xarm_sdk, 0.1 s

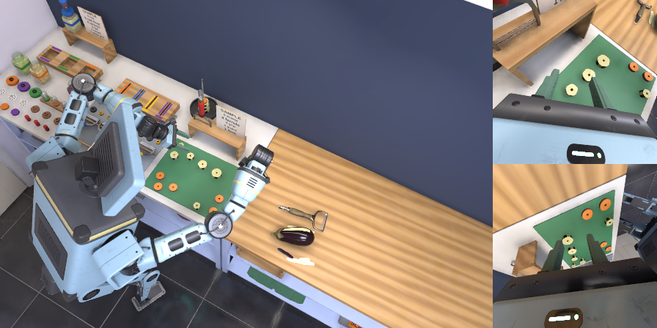R 611 -203 181, -26 26 -93, -94 -30 18, 44. L 547 105 128, 61 -46 -64, -60 -80 0, 58. Base. Camera 100 -737 1612, 35 34 -87, 77 -64 5
right.set_servo_cartesian([610.8, -203.4, 180.6, 169.3, 18.8, -75.9])
right.set_gripper_position(341)
left.set_servo_cartesian([546.7, 105.0, 127.8, 179.9, -49.9, -36.9])
left.set_gripper_position(449)
base.move(0.0, 0.0, 0.0)

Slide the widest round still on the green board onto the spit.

right.set_servo_cartesian([610.7, -203.9, 180.4, 169.3, 18.9, -75.9])
left.set_servo_cartesian([558.3, 54.6, 108.6, 179.9, -49.9, -37.3])
base.move(-0.1, 0.0, 0.0)
